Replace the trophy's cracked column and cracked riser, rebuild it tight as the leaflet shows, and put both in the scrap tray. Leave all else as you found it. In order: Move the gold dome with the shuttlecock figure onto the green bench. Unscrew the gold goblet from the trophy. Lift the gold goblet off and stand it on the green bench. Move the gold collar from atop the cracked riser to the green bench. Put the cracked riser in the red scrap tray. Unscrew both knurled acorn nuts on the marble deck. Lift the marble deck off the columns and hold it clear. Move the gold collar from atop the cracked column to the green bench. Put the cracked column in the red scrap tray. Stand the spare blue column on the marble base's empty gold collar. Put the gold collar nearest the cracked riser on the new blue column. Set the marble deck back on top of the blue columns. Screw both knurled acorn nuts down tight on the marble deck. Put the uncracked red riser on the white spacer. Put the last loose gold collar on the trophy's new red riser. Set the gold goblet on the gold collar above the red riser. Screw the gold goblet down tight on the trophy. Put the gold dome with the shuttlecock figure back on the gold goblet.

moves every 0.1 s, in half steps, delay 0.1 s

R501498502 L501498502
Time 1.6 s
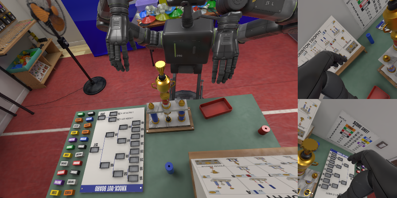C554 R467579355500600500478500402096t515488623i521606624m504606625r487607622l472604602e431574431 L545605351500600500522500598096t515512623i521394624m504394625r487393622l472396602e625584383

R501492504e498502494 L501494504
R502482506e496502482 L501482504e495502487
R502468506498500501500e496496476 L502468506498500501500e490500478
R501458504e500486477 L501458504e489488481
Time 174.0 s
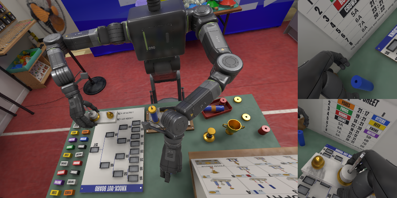C554 R411632325530596500500500400050t515514625i521579625m504579625r488579622l472578609e357587418 L490659277500600500526500597067t515494624i523412625m506412625r490460566l478461560e557608354

L502532500t500494500i500505500m500505500
L502542500t500494500
Rt501543485i499478495l500497500 L502540502t500495500i500505500m500505500
L505534505t500496500i500505500m500505500
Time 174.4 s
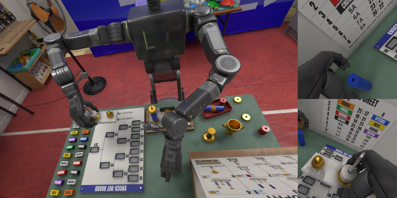C554 R411633325530596501500500400049t515514625i521579625m504579625r488579622l472578609e357587418 L490667277500600500526500597056t515488624i523417625m506418625r490460566l478461560e556612355

L503526506t500496500i500505500m500505500
Lt500496500i500505500m500505500
Lt500496500i500505500m500505500
Lt500496500i500505500m500505500
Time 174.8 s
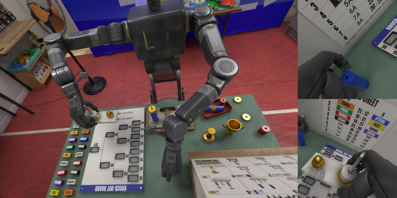C554 R411632325530596500500500400049t515514624i520579625m504579625r488579622l472578609e357587418 L490670277500600500526500597044t515483624i523424625m506424625r490460566l478461560e555614355

L502498502t500496500i500505500m500505500
Lt500496500i500505500m500505500
Lt500496500i500505500m500505500
Lt500496500i500505500m500505500
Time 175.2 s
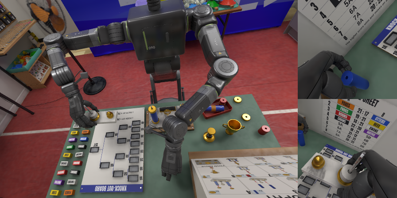C554 R411632325530596500500500400049t515514624i520579625m504579625r488579622l472578609e357587418 L490670277500600500526500597035t515479624i523429625m506430625r490460566l478461560e555614355

Lt500496500i500505500m500505500
Lt499501500i500505500m500501500
Lt500489498i500505499m500504498r500500499l501500499
Lt502477494i499509497m500509496r500500497l501500497
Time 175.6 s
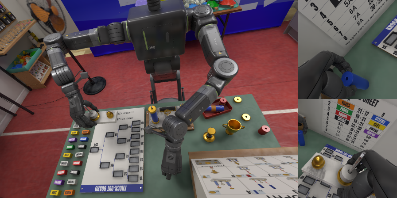C554 R411632325530596500500500400049t515514624i520579625m504579625r488579622l472578609e357587418 L490670277500600500526500597030t515479625i524434626m506433626r490460566l478461560e555614355

Lt503472491i498511496m500511495
Lt503474492i498512496r500500497l501500497
Lt503474492i498514496m499513495r500500497
Li498515496m499514495r500500497l501500498
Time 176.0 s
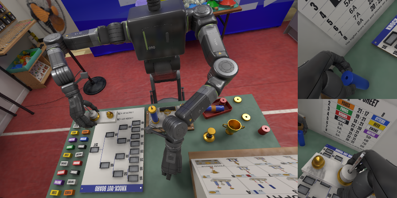C554 R411632325530596500500500400049t515514624i520579625m504579625r488579622l472578609e357587418 L491671277500600500526500597027t515475624i524433625m506434625r490460563l479461556e555614355

Rt500542486 Lt503473491i498515495r500500497l500500498
hold
L502492502t502473491r500499497l500500498
L502472504
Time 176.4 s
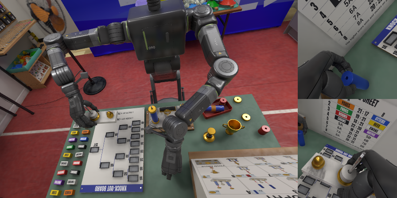C554 R411632325530596500500500400049t515514624i520579625m504579625r488579622l472578609e357587418 L491671277500600500526500597026t516475624i524434625m505435625r490460560l479461554e555614355

L505448507t502476493i498512497m501511496r500499498l500499498
L513430523500506500500t501478494i498511497m501510497r500499498
L521424542500512500500t501477493i498512497m500511496l500499499e555464502
L529422559500518500500t502474492i497514496m499513495r500499499l500499499e571462508
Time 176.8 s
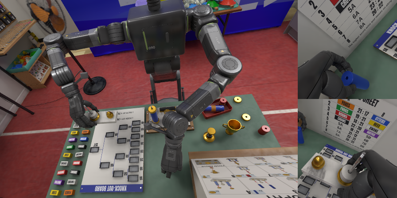C554 R411632325530596500500500400049t515514624i520579625m504579625r488579622l472578609e357587418 L492660280500600500528500596027t516475624i524434626m506434625r490459557l478460552e563608355

L534426570500522500500t502471490i497516495m499514494r499498499e574470513
L537426576502524502500t503470489m500515493l500499499e579470521
L537426578502524502500
L535426576502524500500m500514494
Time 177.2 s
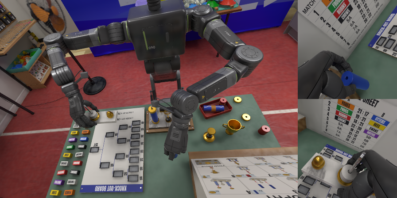C554 R411632325530596500500500400049t515514624i520579625m504579625r488579622l472578609e357587418 L499644294500600500543501590026t516475624i524434626m505434625r490457556l478458551e579602359

L535424576502524500500
L537424578502524500500
L537426576500524500500
L537428574500524500500
